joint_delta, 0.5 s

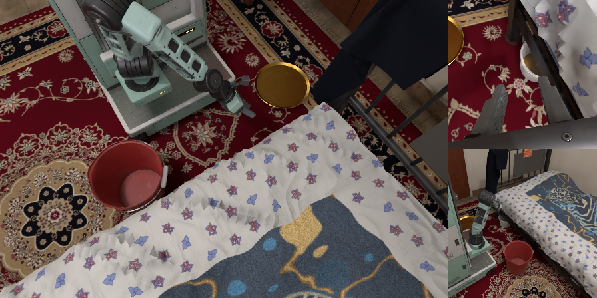R joints 25 16 57 134 84 5 41, 600 144 405, 37 54 -76, 93 -22 30, 40. Torso joints 28. Camera 1024 -233 1364, -33 21 -92, 53 85 0

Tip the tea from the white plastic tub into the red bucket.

R542690660498379252568500
